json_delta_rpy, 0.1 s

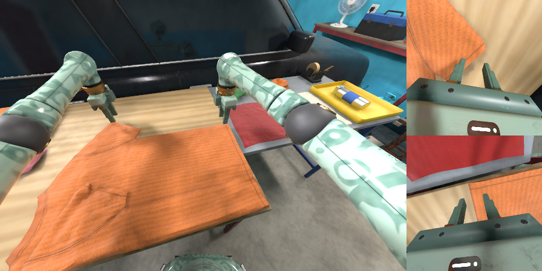R 652 -88 852, -5 -1 -100, -97 -24 5, 39. L 659 400 853, -3 -1 -100, 97 25 -3, 39. Base. Head 0 49. Camera 198 0 1249, 66 0 -75, 0 -100 0

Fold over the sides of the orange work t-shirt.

{"right": {"position": {"x": -0.6, "y": -0.5, "z": -4.4}}, "left": {"position": {"x": -1.1, "y": 0.0, "z": -4.5}}}
